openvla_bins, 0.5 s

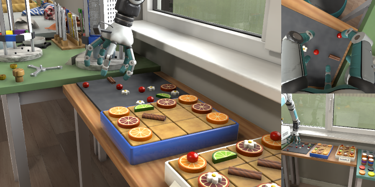R -105 -83 1146, -32 91 27, 10 -24 96, 119, tips 0 -68 146, 64 -21 147, 40 55 147, -40 55 147, -65 -21 147. Base. Camera 400, -1 -94 -35

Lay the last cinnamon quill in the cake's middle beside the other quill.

96 121 164 127 101 118 193 128 128 128 128 128 128 128 128 128 128 128 128 128 128 128 128 128 128
